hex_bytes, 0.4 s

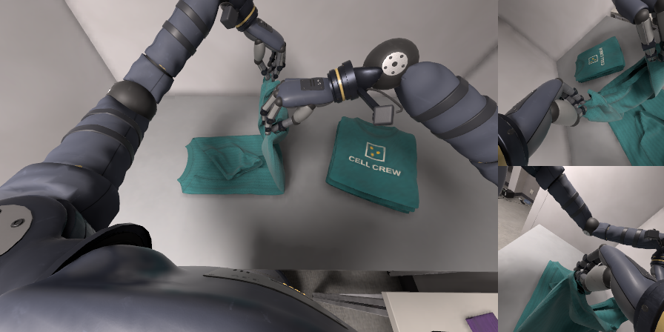R 56 310 298, -36 93 3, -93 -37 8, 0, tips 17 48 121, 24 57 126, 4 55 125, -13 49 121, -27 52 110. L 54 310 500, 2 100 0, -100 2 1, 0, tips 18 -47 121, 20 -59 126, 4 -55 124, -13 -50 121, -27 -52 109. Base. Head 17 57. Camera 602, 0 84 54, 100 0 0

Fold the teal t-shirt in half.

82A9E691D8708047F8FFF800800800800800800800800800800800800800800800800A2584987C7FA7F6FFF800800800800800800800800800800800800800800800800800800800800
